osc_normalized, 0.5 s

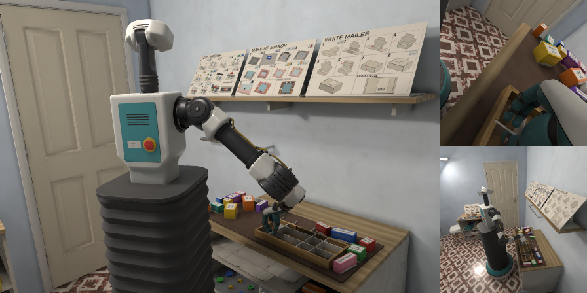R 272 -364 50, 3 1 -100, 48 88 3, 12, tips 15 33 124, 24 61 125, 6 60 125, -10 40 66, -21 39 59. Base. Camera -963 -568 699, 93 31 -21, 31 -95 -6

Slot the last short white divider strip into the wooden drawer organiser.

[-0.004, 0.007, 0.243, 0.000, 0.000, 0.000, 0.75, 0.000, 0.000, 0.000, 0.000, 0.000, 0.000, 0.000, 0.000, 0.000, 0.000, 0.000, 0.000, 0.000, 0.000, 0.000, 0.000, 0.000, 0.000]
